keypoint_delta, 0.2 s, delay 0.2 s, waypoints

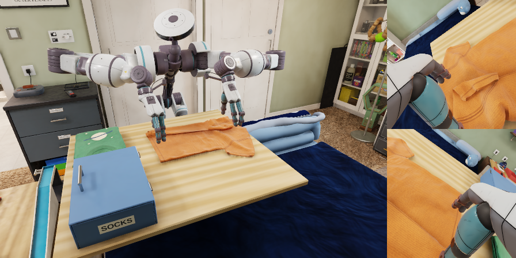R -171 497 940, 1 100 -1, 36 -1 -93, 119, tips 21 -13 152, 30 128 154, 5 130 155. L 167 491 1064, -1 100 0, -36 0 93, 119, tips 21 13 152, 30 -130 153, 6 -130 154. Base. Camera 1407, -1 46 89, 100 2 0

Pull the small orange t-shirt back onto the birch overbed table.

R503514500499499500497501500t500500500i500502500m500500500 L492518494499500500501500500t500500500i500500500m500500500 B500500500
